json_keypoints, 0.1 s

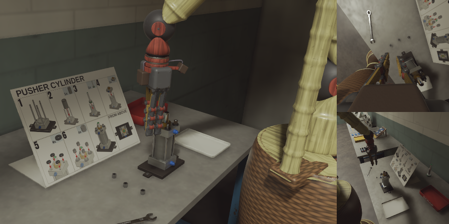R 316 366 214, 1 1 -100, 99 -10 1, 22. Base. Camera -470 909 641, 74 -56 -37, -58 -81 9
{"arm": {"points": [315.2, 364.9, 333.5, 295.0, 368.0, 213.4, 337.2, 363.7, 213.7]}, "base": [0.0, 0.0, 0.000]}

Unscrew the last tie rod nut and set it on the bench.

{"arm": {"points": [342.7, 312.6, 349.6, 322.4, 316.5, 229.6, 364.1, 308.8, 229.7]}, "base": [-0.1, -0.1, 0.000]}
